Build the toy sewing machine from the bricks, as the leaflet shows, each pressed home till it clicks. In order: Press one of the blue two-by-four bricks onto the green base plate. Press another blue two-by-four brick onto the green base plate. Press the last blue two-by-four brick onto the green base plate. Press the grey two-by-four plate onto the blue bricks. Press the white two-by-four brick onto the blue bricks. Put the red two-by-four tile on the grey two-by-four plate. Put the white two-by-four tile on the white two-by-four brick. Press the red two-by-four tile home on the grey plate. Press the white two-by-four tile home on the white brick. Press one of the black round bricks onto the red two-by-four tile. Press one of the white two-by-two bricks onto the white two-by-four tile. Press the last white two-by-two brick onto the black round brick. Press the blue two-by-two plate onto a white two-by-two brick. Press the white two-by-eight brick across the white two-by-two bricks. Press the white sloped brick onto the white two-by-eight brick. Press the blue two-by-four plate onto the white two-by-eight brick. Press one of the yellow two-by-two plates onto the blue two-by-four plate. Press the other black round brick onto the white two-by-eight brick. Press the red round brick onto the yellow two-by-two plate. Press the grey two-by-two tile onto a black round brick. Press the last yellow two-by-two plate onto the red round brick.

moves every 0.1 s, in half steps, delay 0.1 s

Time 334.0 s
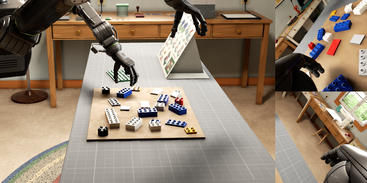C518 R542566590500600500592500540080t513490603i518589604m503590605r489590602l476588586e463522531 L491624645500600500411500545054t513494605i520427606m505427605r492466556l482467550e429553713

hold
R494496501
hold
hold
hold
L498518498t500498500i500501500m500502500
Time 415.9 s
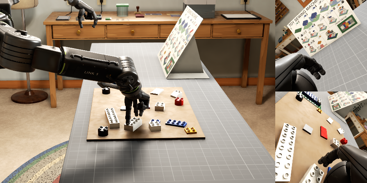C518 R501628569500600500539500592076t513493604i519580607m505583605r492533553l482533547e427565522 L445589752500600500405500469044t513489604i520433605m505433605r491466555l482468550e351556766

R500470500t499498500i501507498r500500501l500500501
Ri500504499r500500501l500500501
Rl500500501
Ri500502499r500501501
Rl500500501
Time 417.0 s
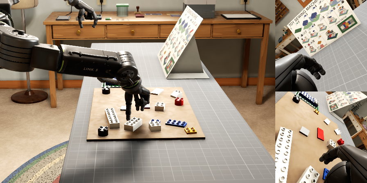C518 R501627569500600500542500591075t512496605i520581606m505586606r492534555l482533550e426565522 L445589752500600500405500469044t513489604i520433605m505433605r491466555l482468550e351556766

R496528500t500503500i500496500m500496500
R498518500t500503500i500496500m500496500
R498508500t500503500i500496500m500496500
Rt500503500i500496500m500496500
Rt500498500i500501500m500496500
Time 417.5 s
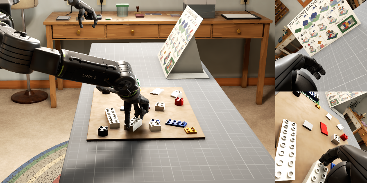C518 R500633569500600500544500590063t512501605i520575605m505579606r492534555l482533550e426566522 L445589752500600500405500469044t513489604i520433605m505433605r491466555l482468550e351556766

Rm500495500
Ri500501500
Rt500499500m500495500
Rt500499500m500495500
Rm500495500
Rt500505500i500498500m500498499
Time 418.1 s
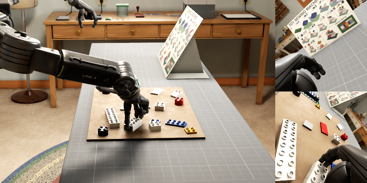C518 R500633569500600500544500590064t512498605i520576605m505573606r492534555l482533550e426566522 L445589752500600500405500469044t513489604i520433605m505433605r491466555l482468550e351556766

Rt501519500i500492500m500494498r500500498l500500499
Rt501531499i499486500m500489498l501500498
R498496500t501531498i499486500m500485497r500500497
R498486500t501531497i499484499m499482497l501501498
R498472502m499481496r500500498l501500498
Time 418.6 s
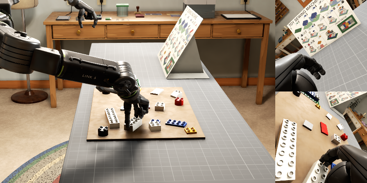C518 R500633569500600500544500590058t512503605i520573606m506573605r492534553l483533548e426566522 L445589752500600500405500469044t513489604i520433605m505433605r491466555l482468550e351556766

R497454508r500500498
R494442522500498500500r500500498l500500498
R485444561500492500500
R475458600500486500500m500482496r499500498l500500498
R468472632500482500500
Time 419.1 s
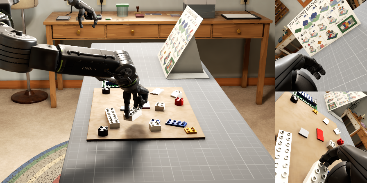C518 R499623575500600500542500591058t513502605i520573606m505572605r492534550l482533545e426564522 L445589752500600500405500469044t513489604i520433605m505433605r491466555l482468550e351556766

R468482642500480500500
R465488646500480500500r500501498l500501499e563484542
R465490646502480500500e568480550
R465492644502480500500e573478559
R465496644502480500500
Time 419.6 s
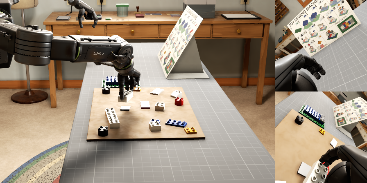C518 R492620605500600499529501596058t513502605i520573606m505572605r492534548l482534544e440561531 L445589752500600500405500469044t513489604i520433605m505433605r491466555l482468550e351556766

R465498644500480500500
R465500646500480500500
R465500646502480500500e574482599
R465500644502480500500
R465502644502482500500
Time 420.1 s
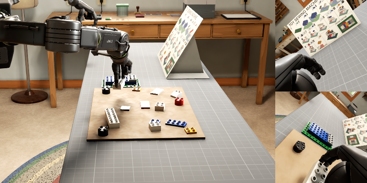C518 R485620637500600499514501599058t513502605i520573606m505572605r492535547l482534543e456558551 L445590752500600500405500469044t513489604i520433605m505433605r491466555l482468550e351556766

R465504644502482498500
R467508644502482498500e547500627
R468510642502480498500e539506634
R468514634502482500500e529514631
R472516620502484500500e518522618
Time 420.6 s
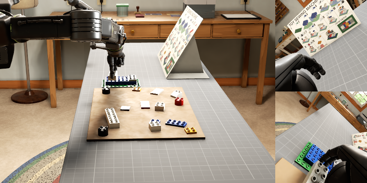C518 R478621668500600499499501600058t513502605i520573606m505572605r492535547l482534543e466558578 L445589753500600500405500469044t513489604i520433605m505433605r491466555l482468550e350556766

R480522589502488500500e508522587
R487526555502492498500e503524558
R494520526
hold
hold
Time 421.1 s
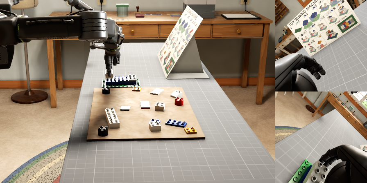C518 R474626684500600499492501600058t513502605i520573606m505572605r492535547l482534543e467561591 L445590753500600500405500469044t513489604i520433605m505433605r491466555l482468550e351557766

hold
hold
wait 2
R500500496t500530496r500501499l500501499
R501500494
hold
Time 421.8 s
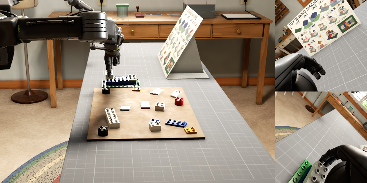C518 R474626684500600500492500600058t512502605i520572606m505572605r492535547l482535543e467562590 L445589753500600500405500469044t513489604i520433605m505433605r491466555l482468550e351557766

hold
hold
R496502500500502500500
R496506502500504500500
R496508502500504500500
hold
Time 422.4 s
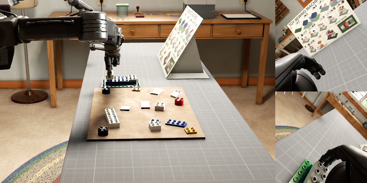C518 R474627684500600499493501600058t511502605i520572606m505572605r492535547l482535542e467562591 L445589753500600500405500469044t513489604i520433605m505433605r491466555l482468550e351557766

R496502498500502500500
Rt503531497i499486499m500483497r500501500
hold
R500498496
R502500496
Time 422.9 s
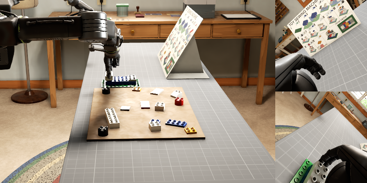C518 R474628684500600499495501600058t512502605i520572606m506572605r492536547l482535542e467562591 L445589753500600500405500469044t513489604i520433605m505433605r491466555l482468550e351557766

R504500498
R500500502
hold
R494500499
R492500497
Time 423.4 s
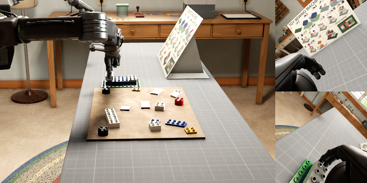C518 R474628685500600499495501600058t512501605i520572606m506572605r492536547l482535542e467562591 L445589753500600500405500469044t513489604i520433605m505433605r491466555l482468550e351557766

hold
R496498496
hold
hold
hold
R500502498t503537494i499483498m499481495
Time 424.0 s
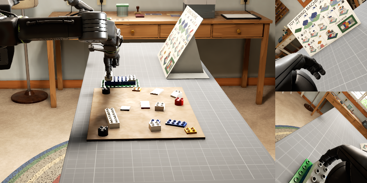C518 R473628684500600499495501600058t512502605i520572606m506572605r492536547l482535542e467562591 L445590753500600500405500469044t513489604i520433605m505433605r491466555l482468550e351557766

R502506498t503538494m499480496
R502514498t503539494
R500520498i498483498
R500526498t502539493m499480495
R500530496
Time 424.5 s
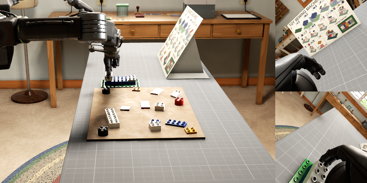C518 R473628684500600500495500600057t513501605i520571605m506571605r492536547l482535542e467562591 L445589752500600500405500469044t513489604i520433605m505433605r491466555l482468550e351557766

R500530496
hold
hold
hold
R502510496t501521500i499492500m500491499
R502498496t500501500i500500501m500500501
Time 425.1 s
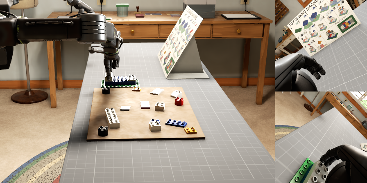C518 R473629685500600500495500600058t513500604i520571605m506570605r492536547l482535542e467564592 L445589753500600500405500469044t513489604i520433605m505433605r491466555l482468550e351557766

R502494496t500499500i500501500m500501500
R500492496t499498500i500501500m500501500
Rt500498500i500502499m500501499
R496490496t500498500i500503500m500502500
R496482498t500494500i500510500m500511500r500499503l500499503
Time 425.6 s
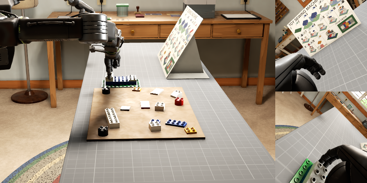C518 R474628684500600499495501600064t513497604i520574605m506573605r492536547l482535542e467563591 L445589753500600500405500469044t513489604i520433605m505433605r491466555l482468550e351557766

R498472498t500496500e500484502
R498462498t500499500r500498506l500498505e498476496
R498458498t500503500l500499503e498478496
R498468498r500500503l500500503e498486496
R498482498r500500502l500500501e500496502
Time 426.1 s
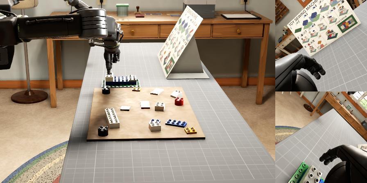C518 R474622684500600499495501600076t513495604i520583605m506583605r492534553l482533547e467559590 L445590753500600500405500469044t513489604i520433605m505433605r491466555l482468550e351557766

Rl500500501e500498502
Rr500499502l501499502
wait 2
Rt500499501i499501500m499495500
Rt500497500i497503499m498477495
Rt500496500i495505499m499458477
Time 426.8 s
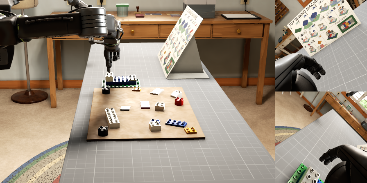C518 R474621684500600499495501600075t512495604i519583605m505581605r492533555l482532550e467558590 L445589753500600500405500469044t513489604i520433605m505433605r491466555l482468550e351557766

Rt500496499i494505499m500460464
Rt500496499m503476465
Rm502492481
hold
Rm500500496
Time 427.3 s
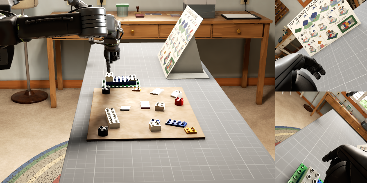C518 R474621684500600499495501600060t512490603i513587604m506537566r492533555l482533550e467558590 L445589753500600500405500469044t513489604i520433605m505433605r491466555l482468550e351557766

R501498494t500503501i500497501
R506492482502510500500t500508501i500492498
R515486465502522500500t501511498i500488493
R531484438502540500500t500511494i500489489
R546488414500556500500t500511488i500491488
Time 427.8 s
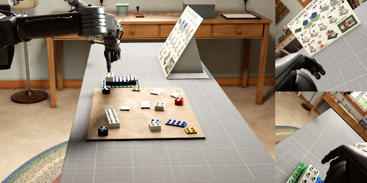C518 R475620682500600500500500600048t513496604i513578604m506537563r492533555l482533550e467557588 L445590753500600500405500469044t513489604i520433605m505433605r491466555l482468550e351557766

R556494390500570500500t500510488i500497494e481458414
R561498379502580498500t500504493i500497496
R565502373502584498500t500503498i500499499
R565504371502586498500t500507500i501491497m500500498r500501499l500501499
R567510371500586500500t500502499i499500500m500499500r499500500l500501500
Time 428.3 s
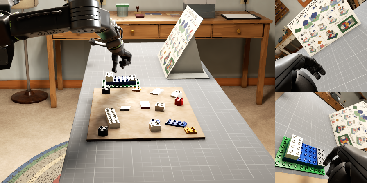C518 R488619657501600501554499584031t513509592i513569592m506537563r492533555l482533550e462551565 L445589753500600500405500469044t513489604i520433605m505433605r491466555l482468550e351557766

R568512369500586498500i500501500r500500501e474518429
R568516369500586498500t500497499m500500501r500500501l500500501e475518440
R567520371500586496500e478516452
R563526377498582498500
R558530391498574498500
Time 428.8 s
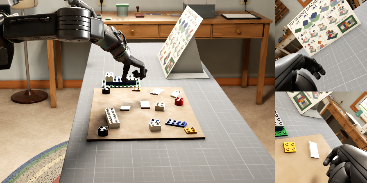C518 R502621632502600502591497541029t513510591i513568592m506537563r492534556l482533550e457554553 L445589753500600500405500469044t513489604i520433605m505433605r491466555l482468550e351557766

R539538423498552498500
R522542454498530498500
R508532481
R503516494498504500500
hold
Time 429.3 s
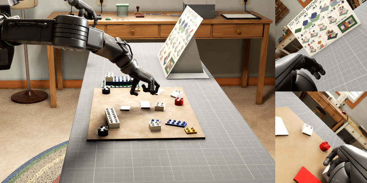C518 R510629617503600500600496506030t513510591i513569592m506537563r492534556l482533550e456559550 L445589752500600500405500469044t513489604i520433605m505433605r491466555l482468550e351557766

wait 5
R498498500
hold
hold
R498526498t500504499i500495500
R496550498502502500500e509518513
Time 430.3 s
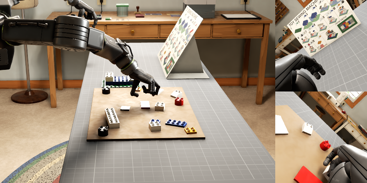C518 R510630617504600500600496505029t513510591i513568592m506537563r492534556l482533550e456559551 L445589752500600500405500469044t513489604i520433605m505433605r491466555l482468550e351557766

R496556498t500504500i500495500
R498540498t501504500i501495500
R498520498i501495500
Ri501495500
Rt500502500i500495500
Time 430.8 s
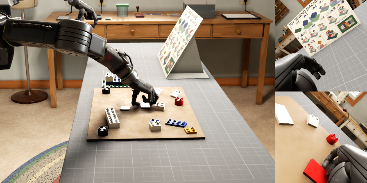C518 R510639617503600501600497504019t514516590i514560592m506537563r492534556l482533550e457562552 L445589753500600500405500469044t513489604i520433605m505433605r491466555l482468550e351557766

Rt500502500i500495500
R500500500t499499500i500499499
Rt500502499i501497498m500500498r500500498l500500499
Rt500504499i501496498m500500497l500500498
Rr500500497l501500498
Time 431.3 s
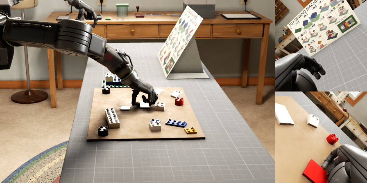C518 R510639617503600501600497504017t514517590i515557591m506537561r492534554l482533549e458562553 L445589753500600500405500469044t513489604i520433605m505433605r491466555l482468550e351557766

Rt500505500i500495499m500500497l501500498
Rt500504499m500500497r500500498l501500498
Ri501494498r500500498l500500498
Rm500500497r500500498l500500498
hold
Rm500500497r500500498l500500498
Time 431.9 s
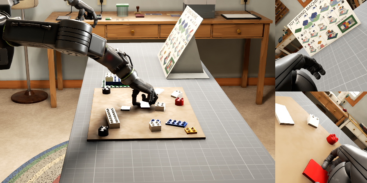C518 R510639617503600501600497504016t514518591i514558592m506537556r492534551l482533546e457562553 L445589753500600500405500469044t513489604i520433605m505433605r491466555l482468550e351557766

R498494498
R498484498
R498470498m500501498r500501498l500501498
R498456502
R497438516
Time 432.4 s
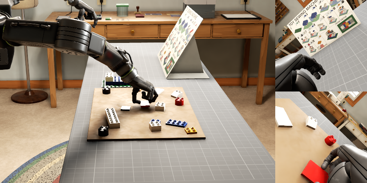C518 R510636617503600501600497504016t514519591i514558592m506537553r492534549l482534544e457562552 L445589752500600500405500469044t513489604i520433605m505433605r491466555l482468550e351557766

R493428538
R487438577502500500500r499501499l500501500e524468552
R480456615504500500500e537474584
R478472639506500501500e543482608
R475482648506500501500e540490622
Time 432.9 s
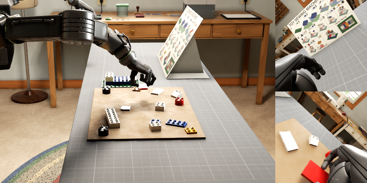C518 R508623631503600502600497504017t514519591i514558592m506538553r491535547l482535543e460556558 L445589752500600500405500469044t513489604i520433605m505433605r491466555l482468550e351557766

R473488650506500501500
R473492650506500499500
R473496648506500499500
R473502646508500499500e505516629
R476510638e497522628
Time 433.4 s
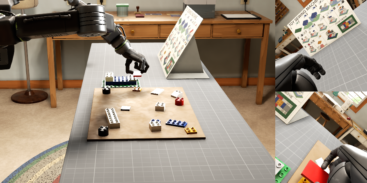C518 R502622668503600506600497504017t514519591i514558592m506538553r491535547l482535543e467557591 L445589753500600500405500469044t513489604i520433605m505433605r491466555l482468550e351557766

R479518623506498501500e490526616
R484528587e489530581
R492536547e492530551
R497528516504500498500e496520520
hold
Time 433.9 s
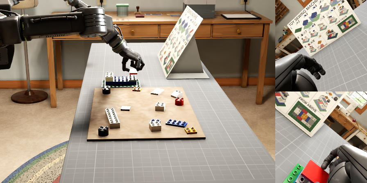C518 R499627686502600508600497504017t514519591i514558592m506538553r491535547l482535543e465561608 L445590753500600500405500469044t513489604i520433605m505433605r491466555l482468550e351557766

hold
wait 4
R500498496
hold
hold
hold
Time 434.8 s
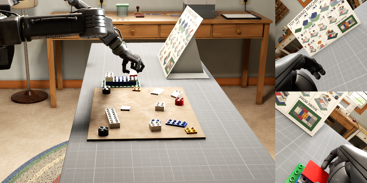C518 R499628686503599510600497504017t514519591i514558592m506538553r491535547l482535543e465562608 L445589753500600500405500469044t513489604i520433605m505433605r491466555l482468550e351557766

R499506494498500502500
R499512492495498506500
R501516492
R500512496
hold
hold
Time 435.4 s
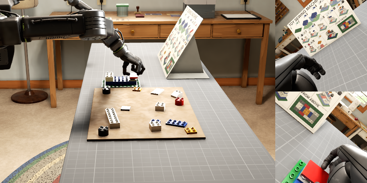C518 R499631685500600508600499505017t514519591i514558592m506538553r491535547l482535543e465563608 L445589753500600500405500469044t513489604i520433605m505433605r491466555l482468550e351557766

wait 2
Rt500502499i500496499r500501500
R498498498t500501500i500498500r500501500
R498496498t500499500i500501500r500499500
R498494498t500498500r500499500
R498486496t500497500i500503500
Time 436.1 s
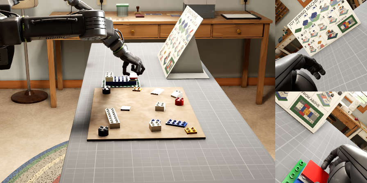C518 R499631685500600507600499505017t514518591i514558592m506538553r491535547l482535543e465563608 L445590753500600500405500469044t513489604i520433605m505433605r491466555l482468550e351557766

R498474496t499494500i499507500m500499503r500500501l500500501
R503458490500504500500t497493500i498509500m500499506r500499505l500498504
R512446481500508500500m500499507l500499503
R537448449496522500500t499497500m500499506r500499503l501498504e502468478
R559462419494536497500t501499500m500500504r500500502l501499503e500456476
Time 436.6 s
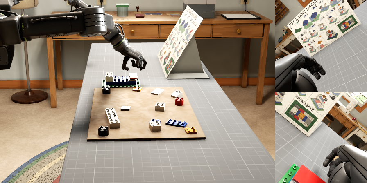C518 R502622682501600507600499500029t511510591i513568592m506536560r492534552l482534547e465559605 L445589753500600500405500469044t513489604i520433605m505433605r491466555l482468550e351557766

R577486394492546497500r500500502e498454480
R582508389492548497500e499472486
R575528396492544499500m500500501r500500502l500500501e503504490
R566540409492540499500r500500502l500500501e504526496
R548546432494530499500l500500501
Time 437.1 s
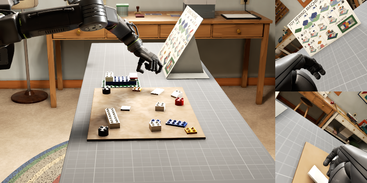C518 R518624660503600501595498468029t513510591i513568592m506536562r492534555l482533549e466555601 L445590753500600500405500469044t513489604i520433605m505433605r491466555l482468550e351557766

R532540455496520500500
R516524475
R505512488
hold
hold
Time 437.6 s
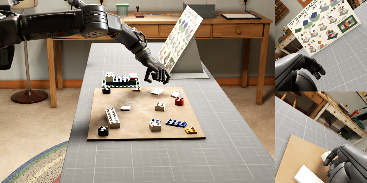C518 R523630654503600499591497459029t513510591i513568592m506536562r492534555l482533550e466559601 L445589753500600500405500469044t513489604i520433605m505433605r491466555l482468550e351557766

hold
hold
R500524498500502500500t501503500i501497500
R500548496t501506500i501495500
R500556496i501495500
R500540496i500495500
